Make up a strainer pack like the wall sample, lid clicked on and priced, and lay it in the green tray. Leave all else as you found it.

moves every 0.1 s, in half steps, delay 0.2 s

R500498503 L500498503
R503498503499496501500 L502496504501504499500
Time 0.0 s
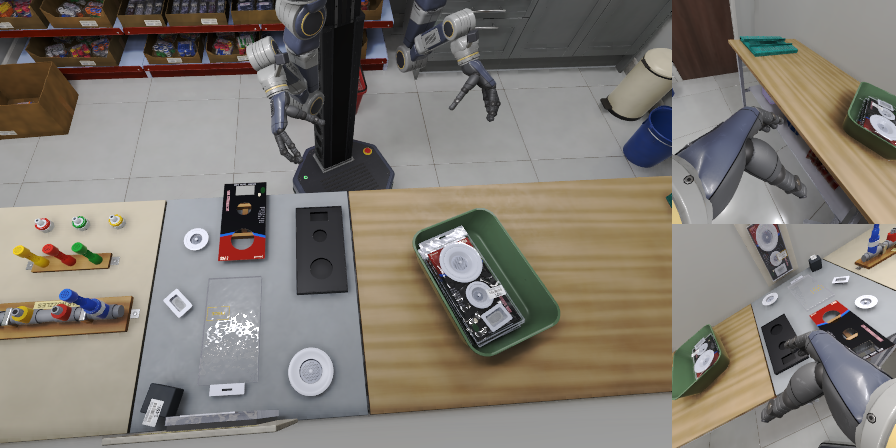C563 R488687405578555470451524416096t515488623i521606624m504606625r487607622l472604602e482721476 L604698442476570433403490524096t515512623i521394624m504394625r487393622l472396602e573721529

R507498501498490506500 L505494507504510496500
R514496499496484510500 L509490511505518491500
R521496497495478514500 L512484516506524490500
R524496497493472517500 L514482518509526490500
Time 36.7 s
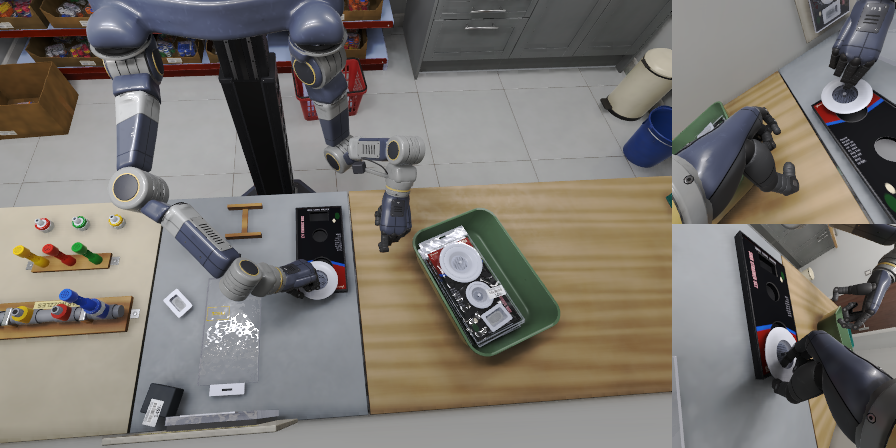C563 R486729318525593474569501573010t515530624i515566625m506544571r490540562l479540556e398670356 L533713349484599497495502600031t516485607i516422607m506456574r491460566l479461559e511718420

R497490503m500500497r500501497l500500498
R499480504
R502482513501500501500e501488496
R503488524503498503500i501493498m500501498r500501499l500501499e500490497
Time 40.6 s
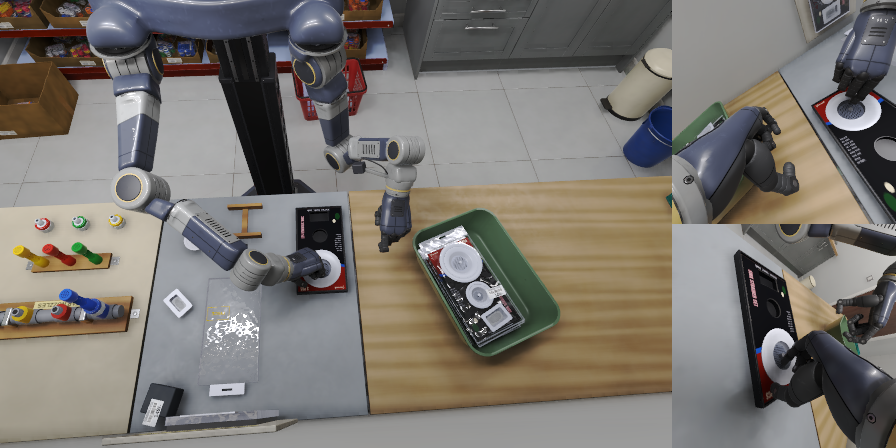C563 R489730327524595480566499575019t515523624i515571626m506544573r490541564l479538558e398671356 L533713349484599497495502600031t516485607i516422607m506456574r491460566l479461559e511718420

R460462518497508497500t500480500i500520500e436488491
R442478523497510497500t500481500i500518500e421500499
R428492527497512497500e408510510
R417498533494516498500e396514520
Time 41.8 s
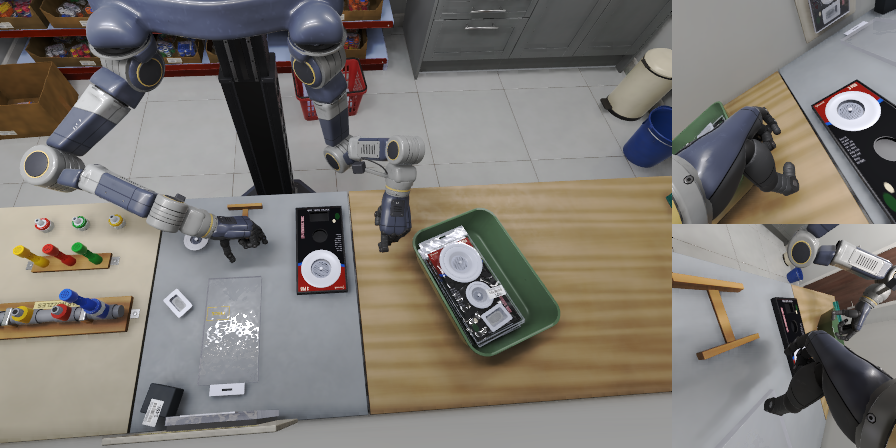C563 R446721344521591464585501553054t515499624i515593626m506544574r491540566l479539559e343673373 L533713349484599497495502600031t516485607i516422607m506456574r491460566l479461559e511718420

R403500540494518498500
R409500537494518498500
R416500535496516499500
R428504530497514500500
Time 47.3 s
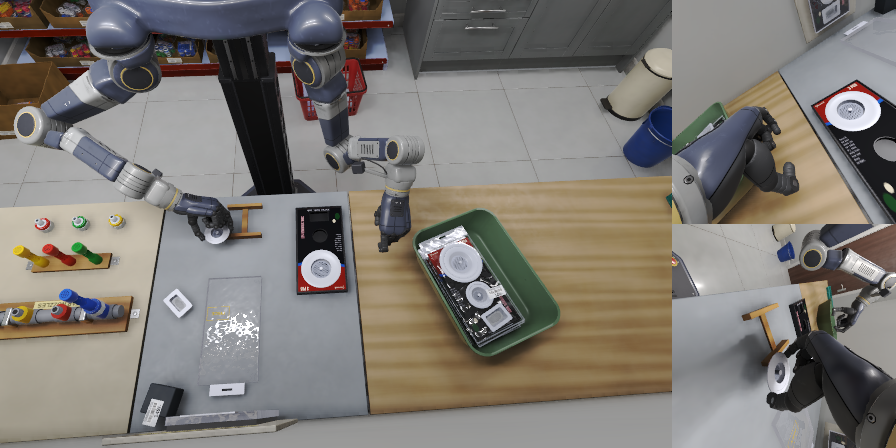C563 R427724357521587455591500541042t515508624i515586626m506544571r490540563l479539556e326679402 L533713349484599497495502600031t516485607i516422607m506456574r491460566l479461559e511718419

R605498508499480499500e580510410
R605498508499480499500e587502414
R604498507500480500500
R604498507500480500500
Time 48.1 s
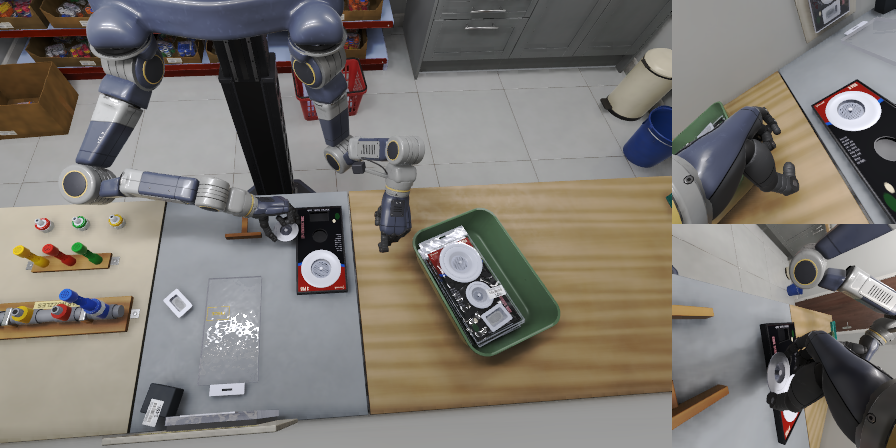C563 R474724359533587463575500566042t515508624i515586626m506544571r490540563l479539556e363683366 L533713349484599497495502600031t516485607i516422607m506456574r491460566l479461559e511718419

R548498503500490497500e550496489
R529498504499494499500
R513498503
hold
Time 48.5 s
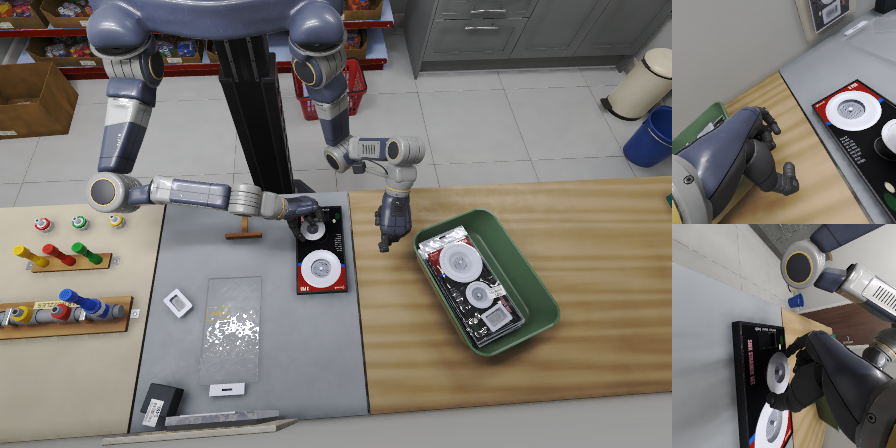C563 R490724360537587467567499574042t515508624i515586626m506544571r490540563l479539556e379681360 L533713349484599497495502600031t516485607i516422607m506456574r491460566l479461559e511718420

hold
hold
hold
hold
hold
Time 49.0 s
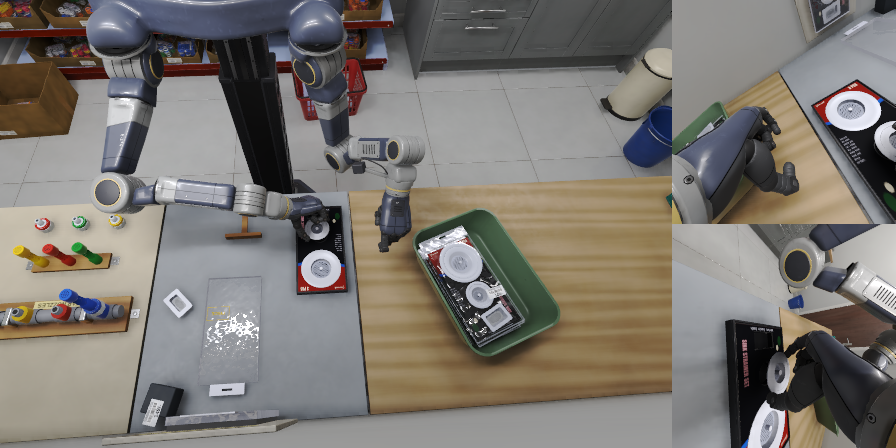C563 R492724360537587467567500574042t515508624i515586626m506544571r490540563l479539556e381680360 L533713349484599497495502600031t516485607i516422607m506456574r491460566l479461559e511718420

hold
hold
R496500502
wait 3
R505510497501500501500
R512524492503500503500
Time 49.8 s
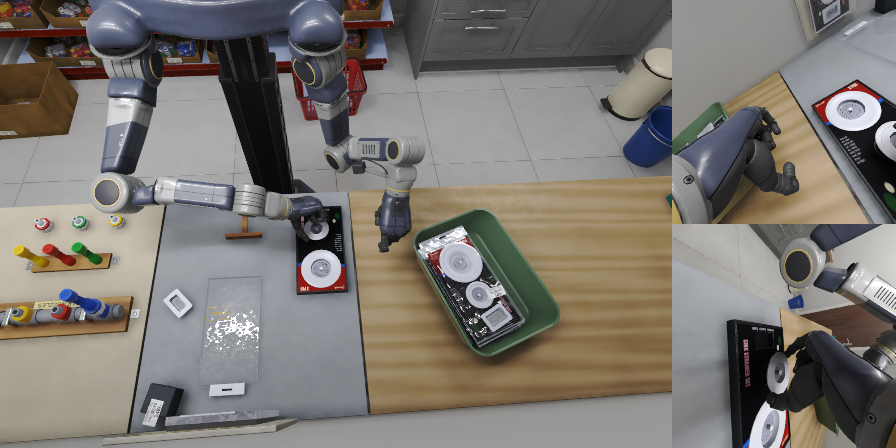C563 R492724360537587467567500574042t515508624i515586626m506544571r490540563l479539556e381681360 L533713349484599497495502600031t516485607i516422607m506456574r491460566l479461559e511718420

R510526495502500504500
R501522499
R497514500500500500500
Rt499502500i500498500
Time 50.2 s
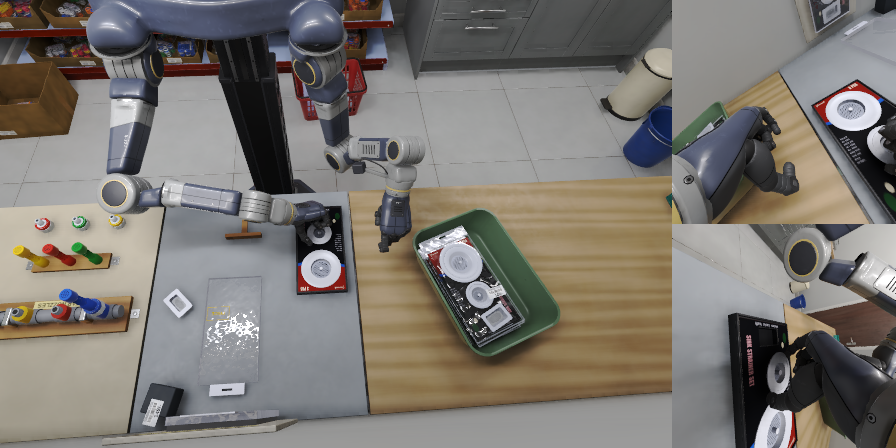C563 R494729359535588468567500575042t515508624i515586626m506544571r490540563l479539556e384682360 L533713349484599497495502600031t516485607i516422607m506456574r491460566l479461559e511718420

Rt500501500i500499500
R499498501t500499500i500501500
Rt500498500i500502500
Rt500496500i500504500
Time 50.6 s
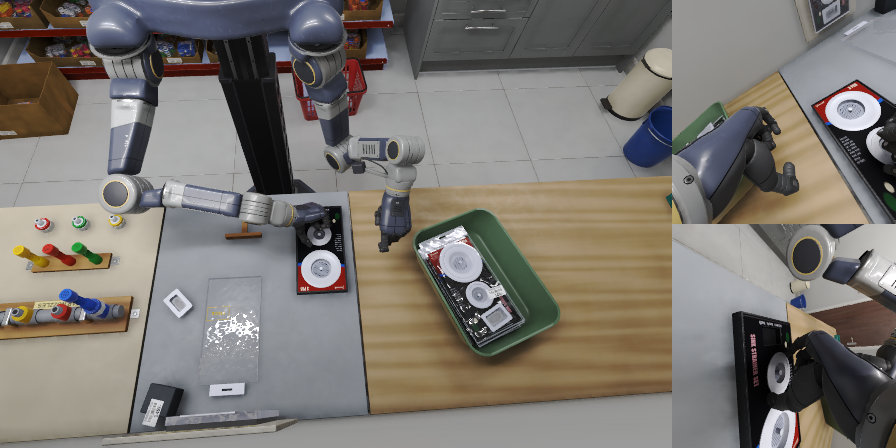C563 R494730359536588468567500575042t515508624i515587625m506544571r490540563l479539556e384683361 L533713349484599497495502600031t516485607i516422607m506456574r491460566l479461559e511718420

Rt500496500i500504500
Rt500496500m500500502r500500502l500500501
Rl500500502
Rt500498500m500500503r500500502
Rr500500502l500500502
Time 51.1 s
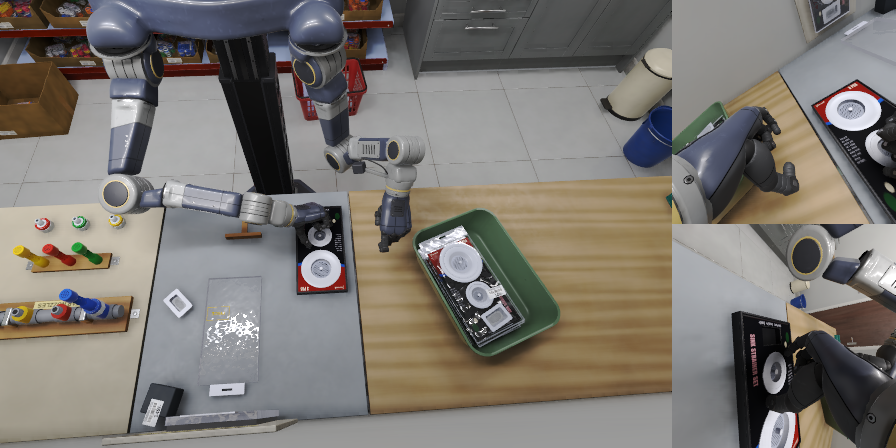C563 R494730359536588468567500575049t515503624i515591626m506544572r490540563l479539557e384683361 L533713349484599497495502600031t516485607i516422607m506456574r491460566l479461559e511718420

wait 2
R496478502
R493458499500502500500t500498500i500502500
R480454493500510500500e480476490
R464462484503518500500i500502500e463480494
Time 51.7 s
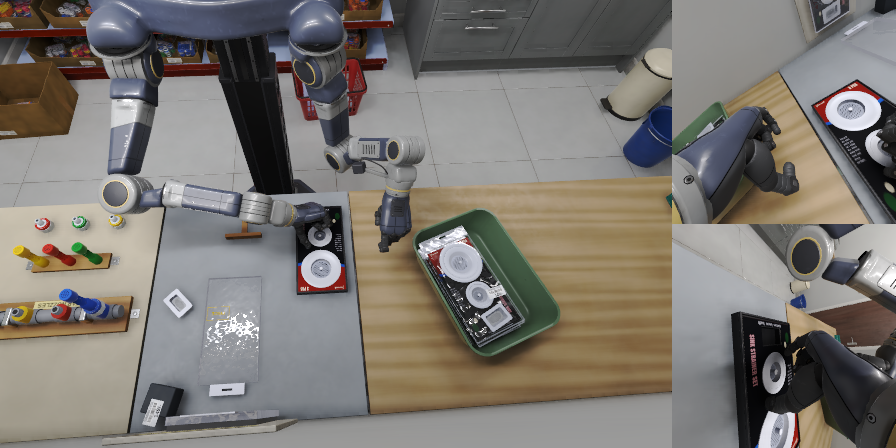C563 R494729359535588468567500575050t515502624i515591626m506544574r490540566l478539559e384682360 L533713349484599497495502600031t516485607i516422607m506456574r491460566l479461559e511718420

R448476475506526500500
R434490468504534501500
R423498461504540501500
R415500457506544500500e422506530
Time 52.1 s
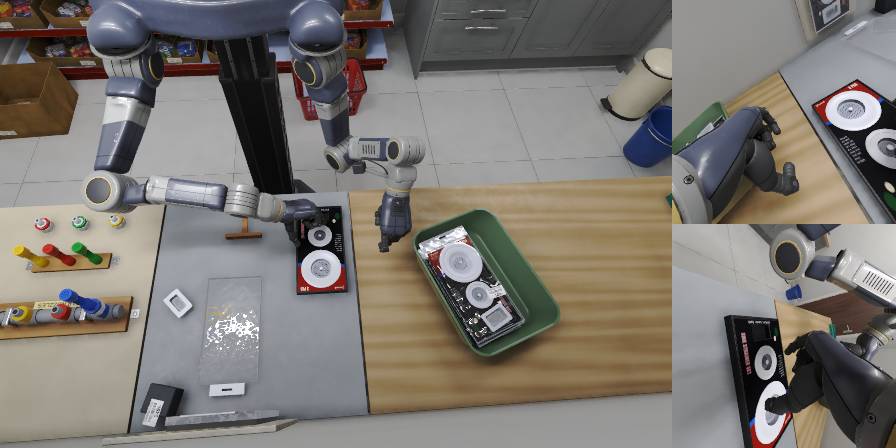C563 R486721355531589466576499565053t515500624i515594626m506544574r490540566l478539559e376679360 L533713349484599497495502600031t516485607i516422607m506456574r491460566l479461559e511718420

R411500456506546500500e424504534
R409498454504548501500
R411500453506548502500
R412500451507546501500
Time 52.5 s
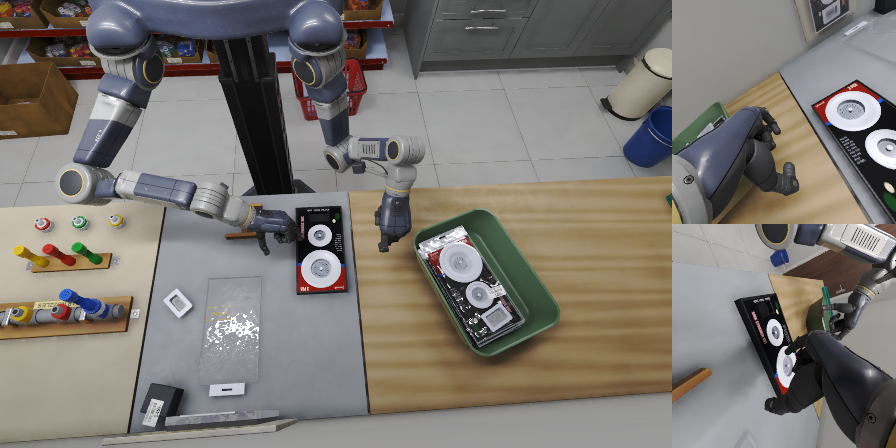C563 R468721345519590461593496538053t515500624i515594626m506544574r490540566l478539559e359680366 L533713349484599497495502600031t516485607i516422607m506456574r491460566l479461559e511718420

R412498451507546501500
R411498453506546502500
R409498452504548501500e461504538
R409500452504548501500
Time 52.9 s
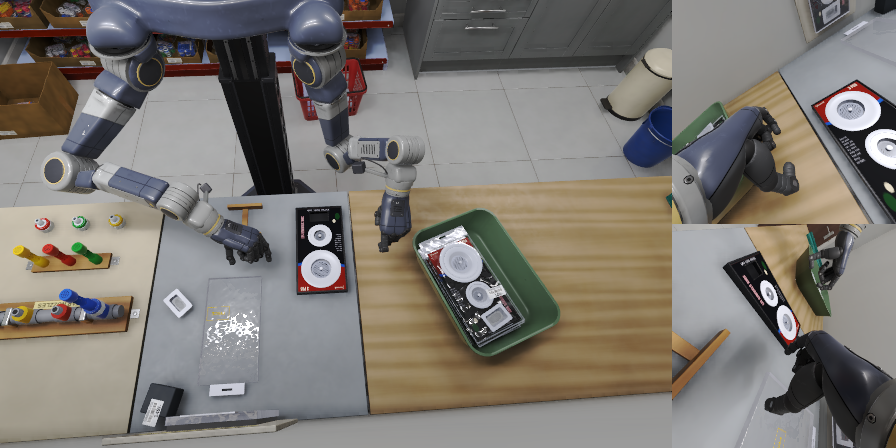C563 R448721334505592462600496502053t515500624i515594626m506544574r490540566l478539559e347683376 L533713349484599497495502600031t516485607i516422607m506456574r491460566l479461559e511718420

R412500451506546502500
R412498451507546501500
R415498454506544500500
R422500458504542501500
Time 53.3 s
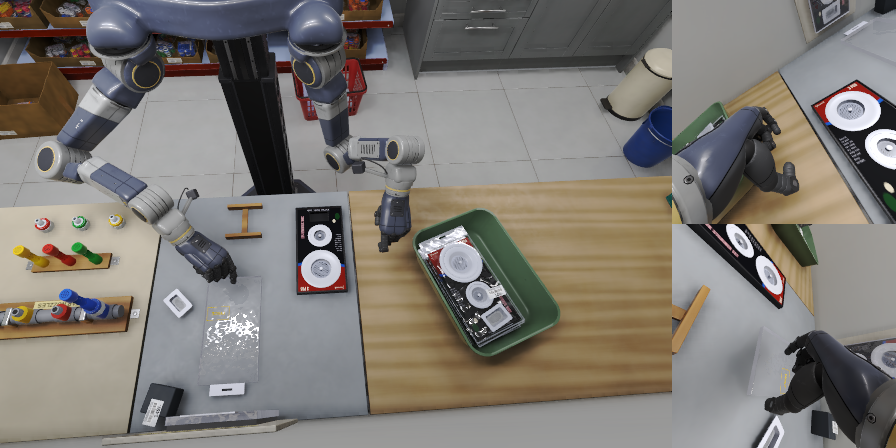C563 R428721324491594466594497467053t515500624i515594626m506544574r490540566l478539559e340684384 L533713349484599497495502600031t516485607i516422607m506456574r491460566l479461559e511718419

R434502463504536501500e493496507
R446508471503528503500e493496505
R465512482501518501500
R483516493500508500500
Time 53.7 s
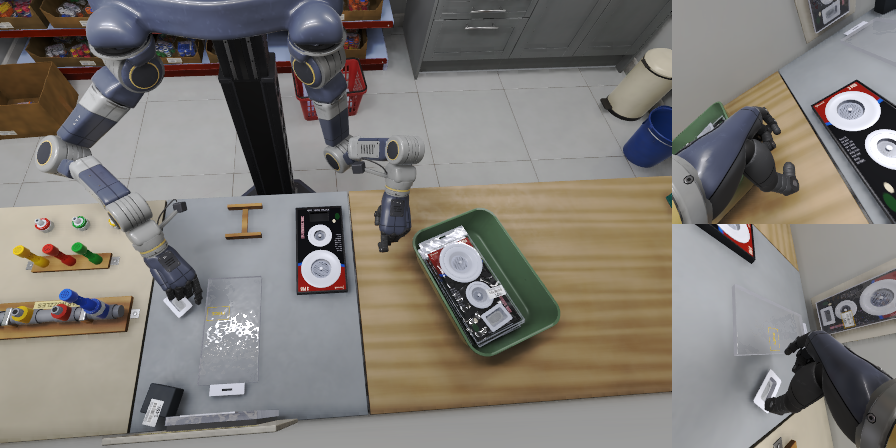C563 R410721314482595475579499439053t515500624i515594626m506544574r490540566l478539559e337685388 L533713349484599497495502600031t516485607i516422607m506456574r491460566l479461559e511718420

R496510499
hold
hold
hold
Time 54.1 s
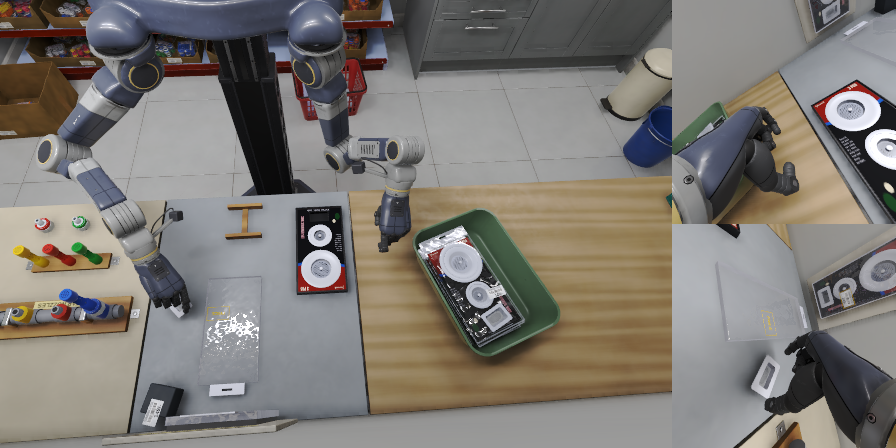C563 R405724312480595477574500433053t515500624i515594626m506544574r490540566l478539559e337686390 L533713349484599497495502600031t516485607i516422607m506456574r491460566l479461559e511718419

hold
hold
R499498501500502500500
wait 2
R500500503
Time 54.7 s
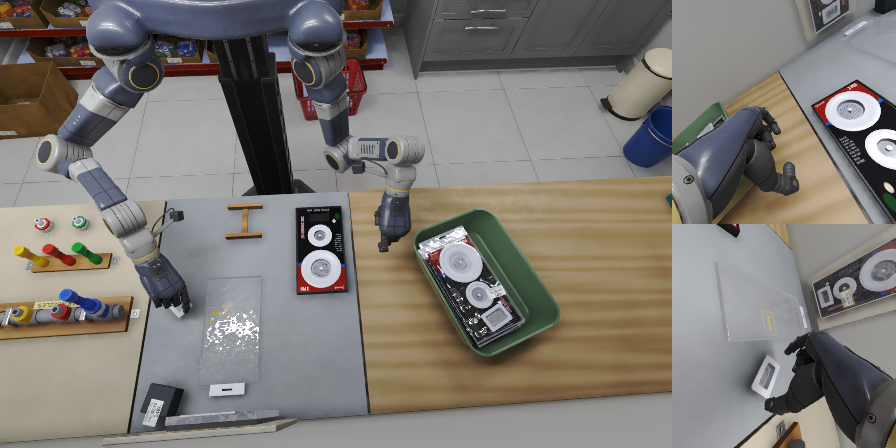C563 R405724312479595477573500432053t515500624i515594626m506544574r490540566l478539559e337686390 L533713349484599497495502600031t516485607i516422607m506456574r491460566l479461559e511718419

hold
hold
R503498503
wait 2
R499500501
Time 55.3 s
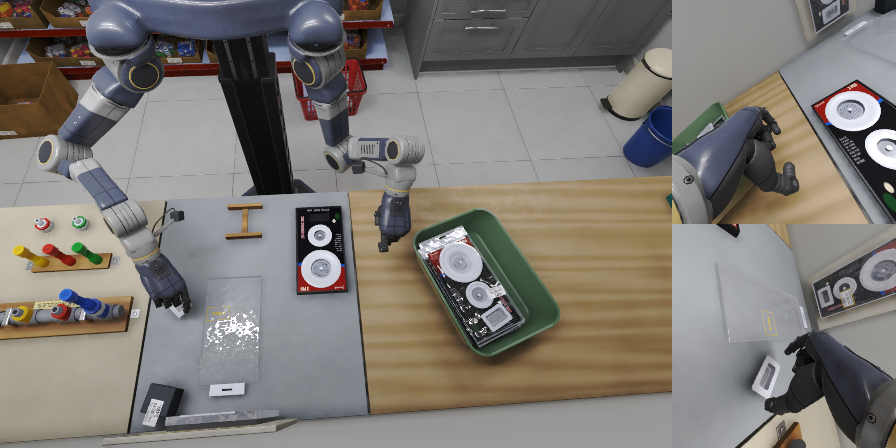C563 R405724312479595477574500432053t515500624i515594626m506544574r490540566l478539559e337686390 L533713349484599497495502600031t516485607i516422607m506456574r491460566l479461559e511718419

hold
R499508501
R499520499
R497528497
R497530497
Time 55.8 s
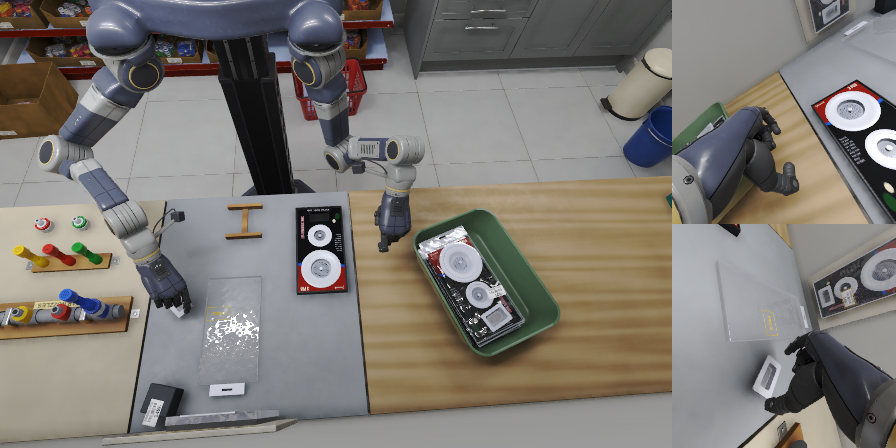C563 R405725312479595477574500432053t515500624i515594626m506544574r490540566l478539559e337686390 L533713349484599497495502600031t516485607i516422607m506456574r491460566l479461559e511718419

R499526499499498501500
R497522500
R499514501500500500500
hold
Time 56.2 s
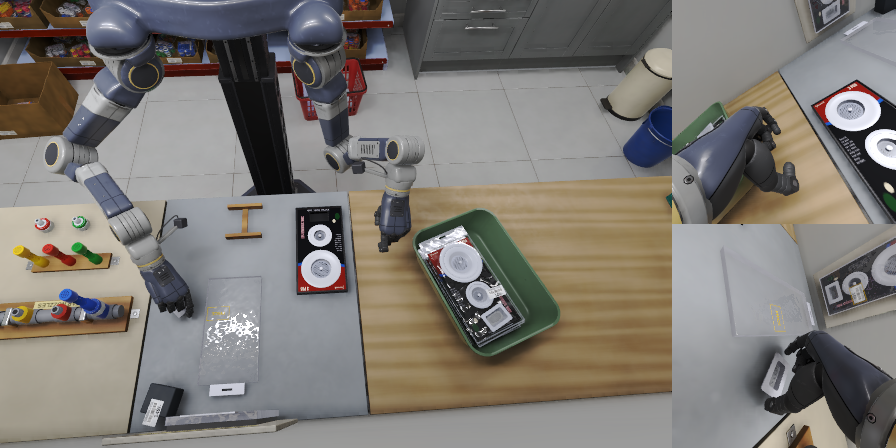C563 R405732311479595477574500433053t515500624i515594626m506544574r490540566l478539559e338689391 L533713349484599497495502600031t516485607i516422607m506456574r491460566l479461559e511718419

hold
Rt500504500i500497500
Rt500505500i500496500
Rt500505500i500496500
Rt500505500i500496500
Rt500505500i500496500
Rt500504500i500496500
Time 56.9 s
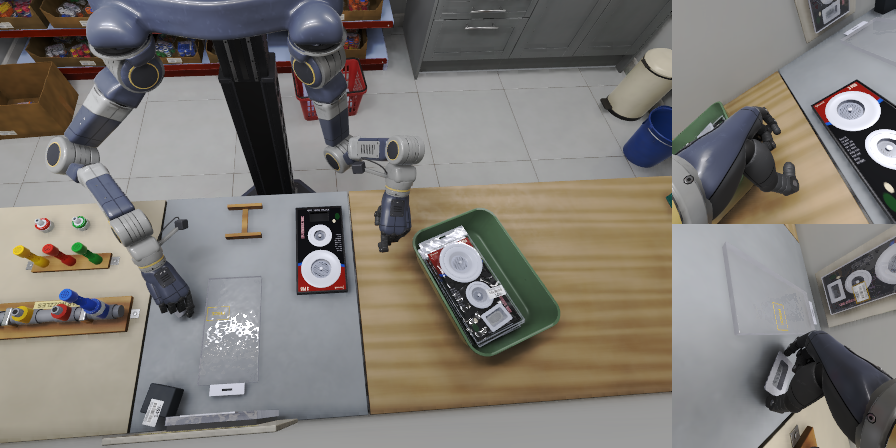C563 R405733311479595477574500433047t515505624i515590626m506544574r490540566l478539559e339690392 L533713349484599497495502600031t516485607i516422607m506456574r491460566l479461559e511718419

Rt500501500i500499500
Rt500502500i500498500m500500499r500500499l501500499
Rt500503500i500497500m500500498r500500498l501500498
Rm500500497r500500497
Rl500500498
hold
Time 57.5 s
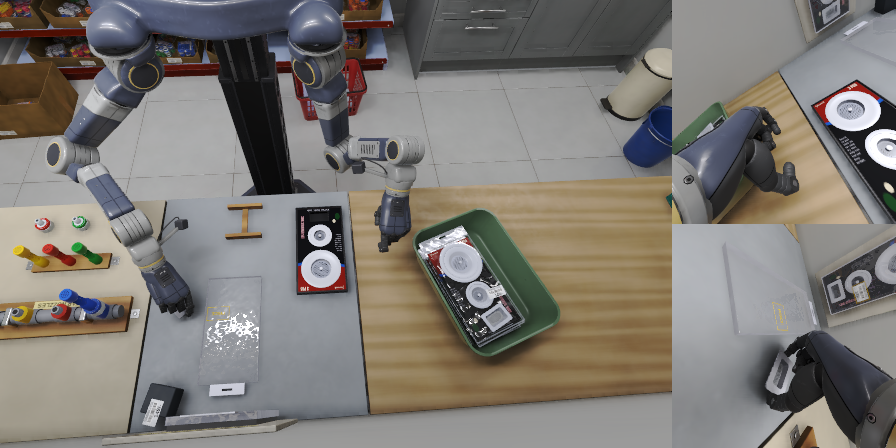C563 R405733311479595477574500433044t515507624i515588625m506544573r490540565l479539559e339690392 L533713349484599497495502600031t516485607i516422607m506456574r491460566l479461559e511718419

Rm500500499
R499494501
R502476504
R507458507500498500500e492478485
R522458517500494500500
R536468529500490500500
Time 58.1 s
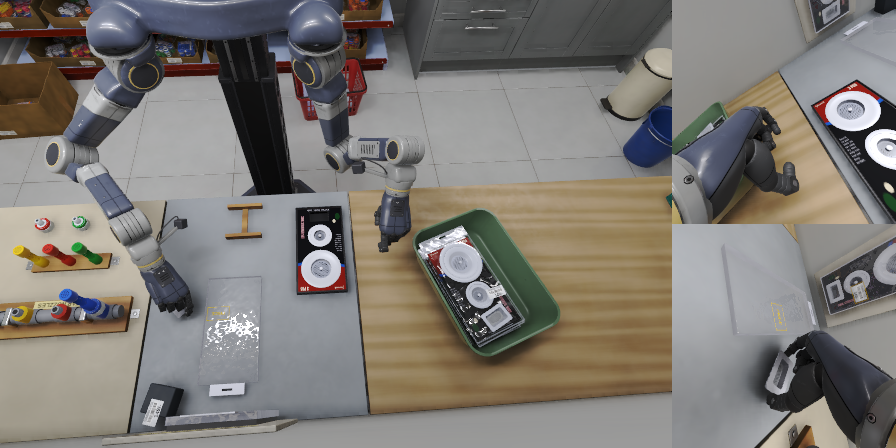C563 R405731311479595477574500432043t515507624i515587625m506544570r490540563l478539557e338689391 L533713349484599497495502600031t516485607i516422607m506456574r491460566l479461559e511718419

R552480544500486500500
R564492551501484501500
R576500559501480501500
R582500565500478500500e526506477
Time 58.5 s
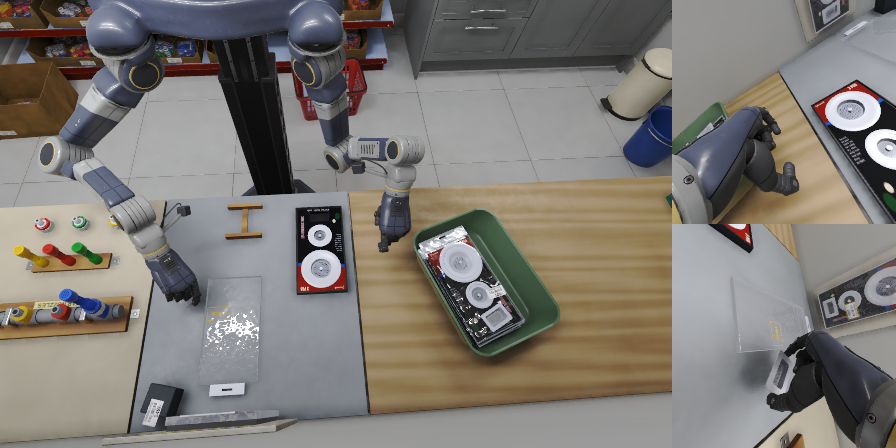C563 R410724315480595476577500437043t515507624i515587625m506544570r490540563l478539557e338687388 L533713349484599497495502600031t516485607i516422607m506456574r491460566l479461559e511718419

R585500567500478500500e530504473
R586500569501478499500
R586500569503478500500
R585498567501476501500
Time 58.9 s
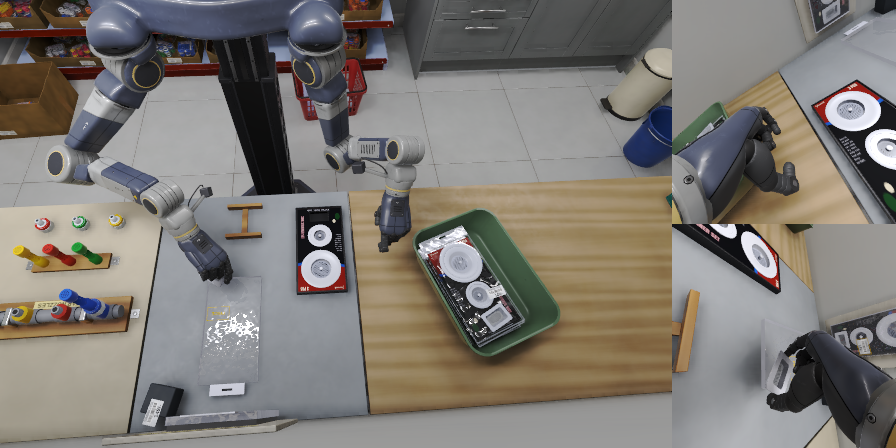C563 R427724328483595474586501449043t515507624i515587625m506544570r490540563l478539557e344688384 L533713349484599497495502600031t516485607i516422607m506456574r491460566l479461559e511718420

R585498567500476500500
R583498569501478499500e557504465
R583498566501478499500e564500464
R583500566500478500500e570500466
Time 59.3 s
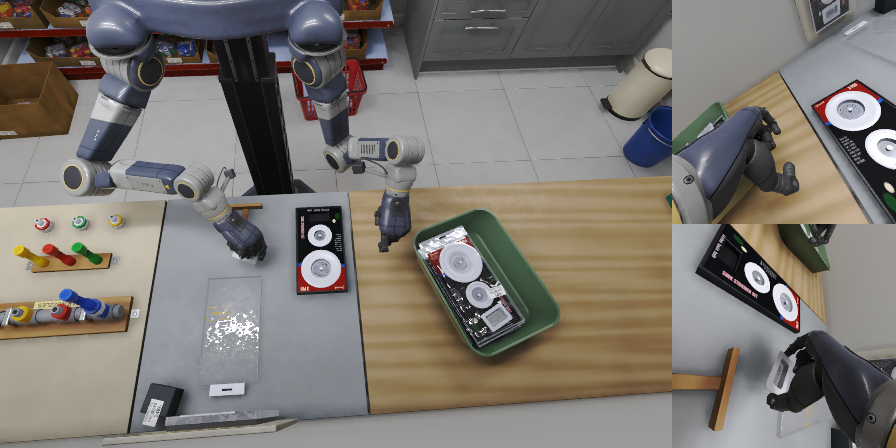C563 R449724344488595472594502467043t515507624i515587625m506544570r490540563l478539557e355690376 L533713349484599497495502600031t516485607i516422607m506456574r491460566l479461559e511718420

R585500567500478500500e575500470
R585498567501478499500e579498474
R583498566501478499500
R579500565500478500500
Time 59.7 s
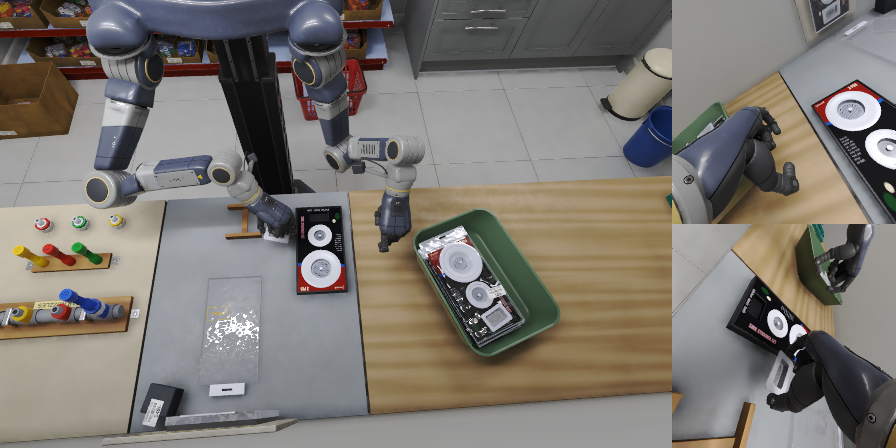C563 R468724358493595471599502483043t515507624i515587625m506544570r490540563l478539557e370690369 L533713349484599497495502600031t516485607i516422607m506456574r491460566l479461559e511718420

R570500557500480500500
R557498548501484499500
R540498533501488499500
R524498521
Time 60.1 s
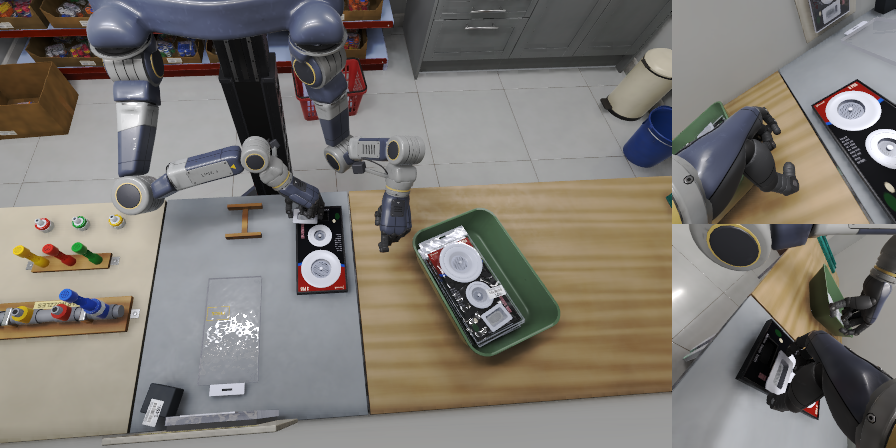C563 R486724372497596471600503499043t515507624i515587625m506544570r490540563l478539557e388689365 L533713349484599497495502600031t516485607i516422607m506456574r491460566l479461559e511718419

R509498511500498497500
hold
hold
hold
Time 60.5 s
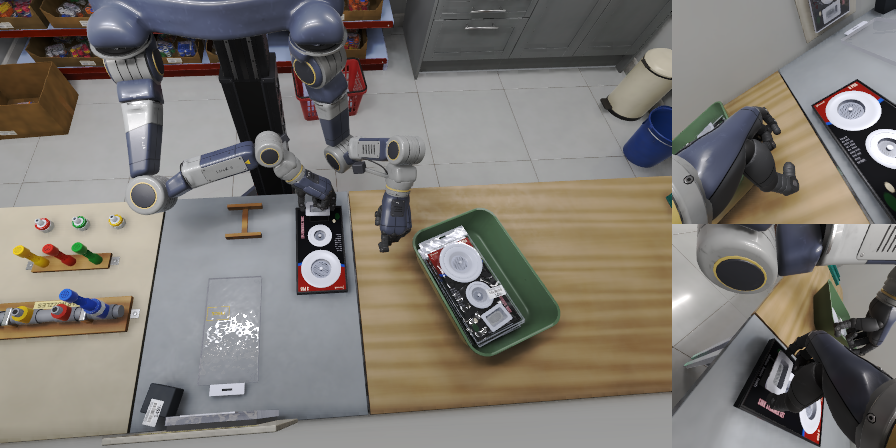C563 R493724377499596471600502505043t515507624i515587625m506544570r490540563l478539557e395689365 L533713349484599497495502600031t516485607i516422607m506456574r491460566l479461559e511718419

hold
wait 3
R499500501499500501500
R497498500
hold
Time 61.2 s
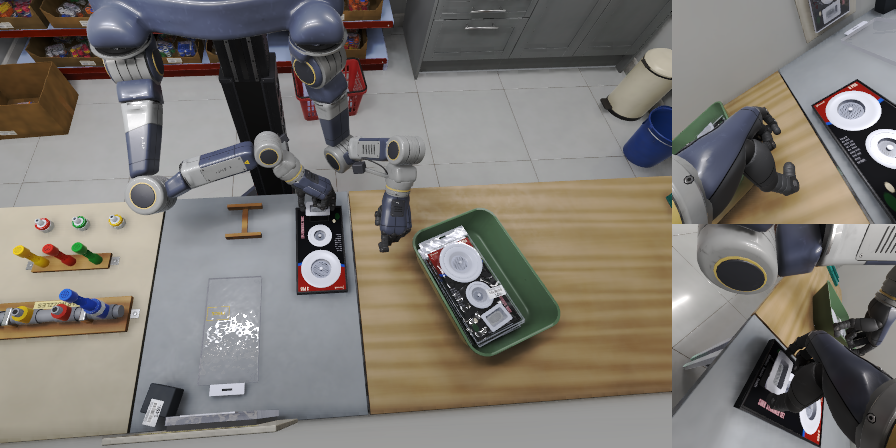C563 R493724377500596471600502505043t515507624i515587625m506544570r490540563l478539557e394689365 L533713349484599497495502600031t516485607i516422607m506456574r491460566l479461559e511718419

hold
hold
R498512496e493498499
R501522490501500499500
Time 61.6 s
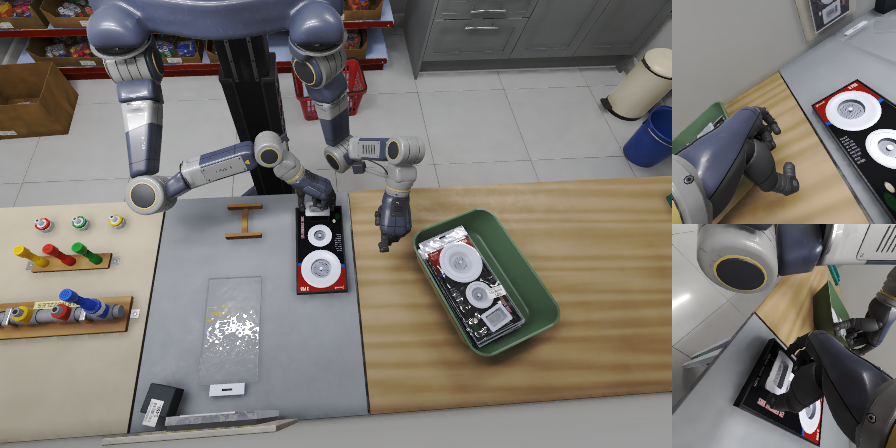C563 R493724376499596471600503505043t515507624i515587625m506544570r490540563l478539557e395689365 L533713349484599497495502600031t516485607i516422607m506456574r491460566l479461559e511718419

R499524492
R499520499
R499512501
Rt500502500i500498500
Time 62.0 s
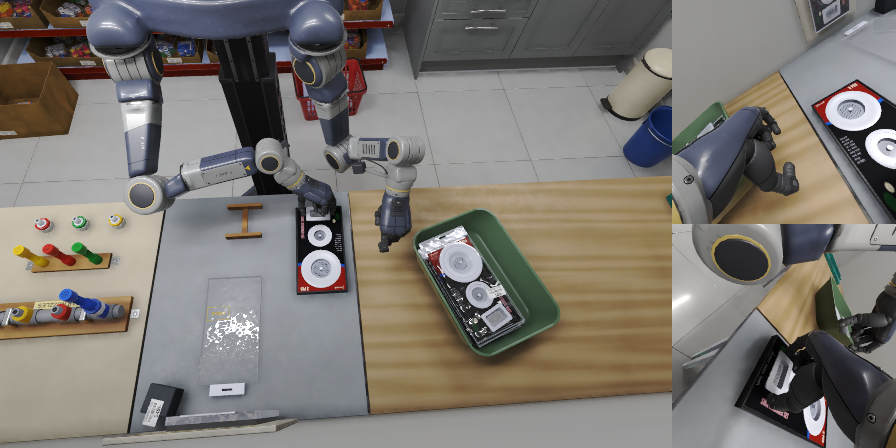C563 R493729375499596472600502505043t515507624i515587625m506544570r490540563l478539557e393689365 L533713349484599497495502600031t516485607i516422607m506456574r491460566l479461559e511718420

Rt500501500i500499500
Rt500499500i500501500
Rt500498500i500502500
Rt500496500i500504500
hold
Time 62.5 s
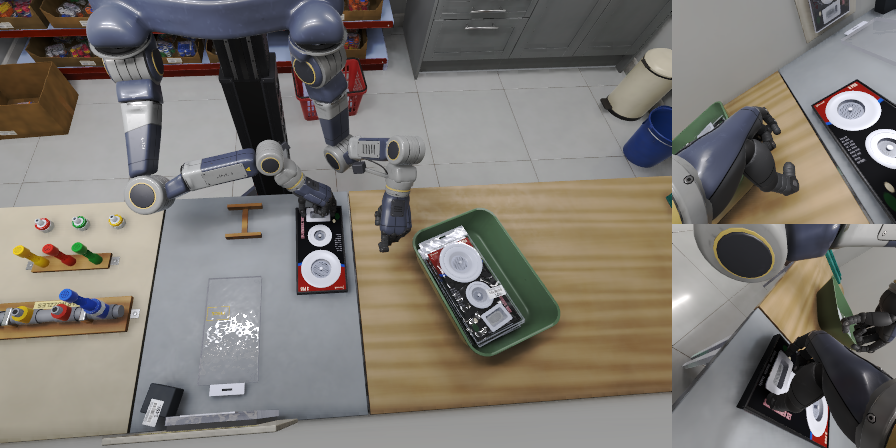C563 R493730375500596472600502505044t515507624i515588625m506544570r490540563l478539557e393690366 L533713349484599497495502600031t516485607i516422607m506456574r491460566l479461559e511718420

Rt500497500m500500502r500500501l500500501
Rm500500503r500500502l500500502
hold
Rm500500502r500500502l501500502
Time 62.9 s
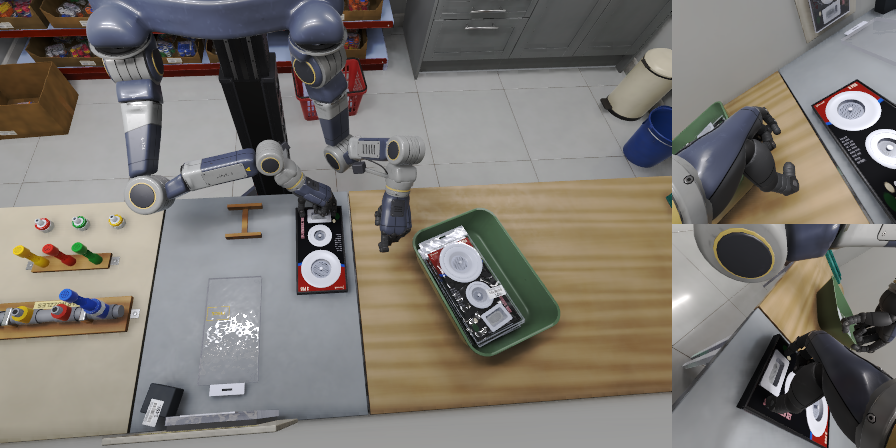C563 R493730375500596472600502505050t514503624i515592625m506544571r490540563l478539557e393690366 L533713349484599497495502600031t516485607i516422607m506456574r491460566l479461559e511718420

hold
Rr500500501
hold
Li500500501
Lt500501504i499497506
Lt503508512i499489514
Lt500517515i499479515
Lt497523511i500478509
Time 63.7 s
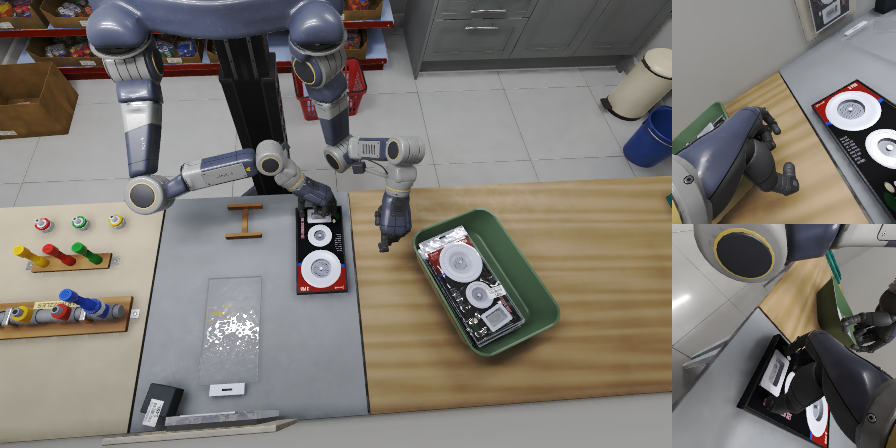C563 R493730375500596472600502505050t514503624i515592625m506544574r490540566l479539559e393690366 L533713349484599497495502600032t516485608i516421609m506456574r491460566l479461559e511718420

Lt499518504
Lt500510500
Lt500504499i501499500
hold
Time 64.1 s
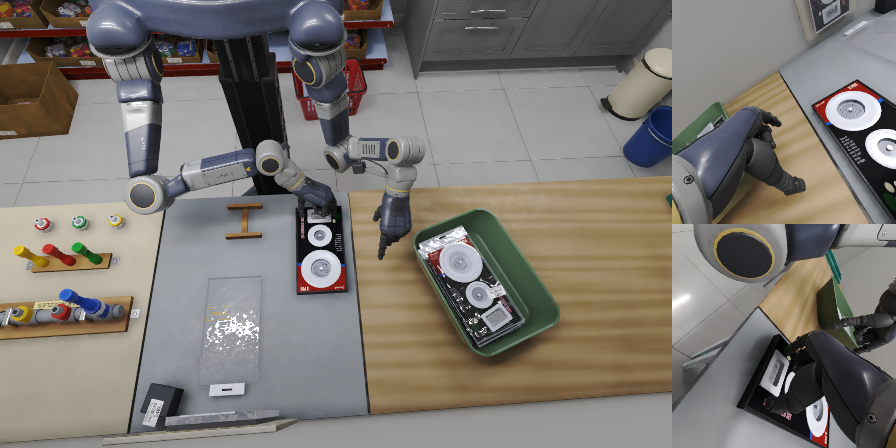C563 R493730375500596472600502505050t514503624i515592625m506544574r490540566l479539559e393690366 L533713349484599497495502600067t515508624i515395624m506456574r491460566l479461559e511718420

Lt499501500
hold
hold
R497478500 L482500490499500501500t500491501i500504501
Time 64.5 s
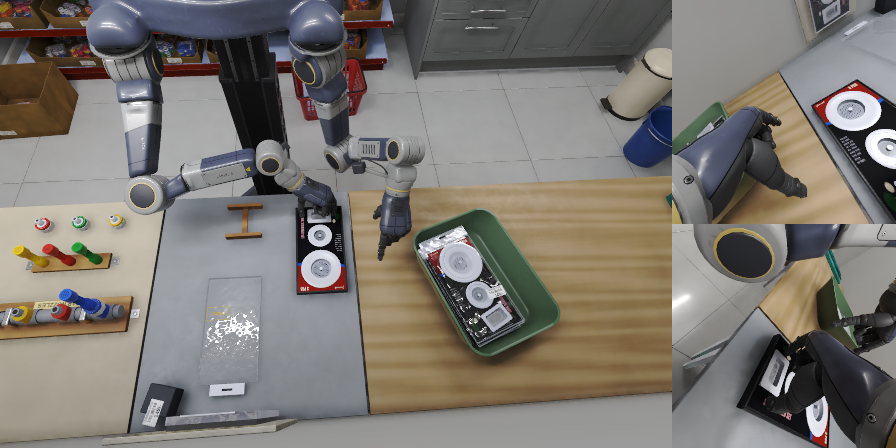C563 R493730375500596472600502505050t514503624i515592625m506544574r490540566l479539559e393690366 L533713349484599497495502600071t515512623i515394624m506456574r491460566l479461559e511718420

R494458498501502499500t500504500i500495500 L463504475499500504500t500488502i500511502
R484454485504508496500t500512500i500488500 L445508462500500506500t500487501i500511501
R470462471505516494500t500503500i500497500m500500499r500500499l500500499 L435508453500500506500t500488500i500513500
R458476457508522491500t500501500i500498500m500500501r500500501l500500501 L426508448499500507500t500490500i500511500
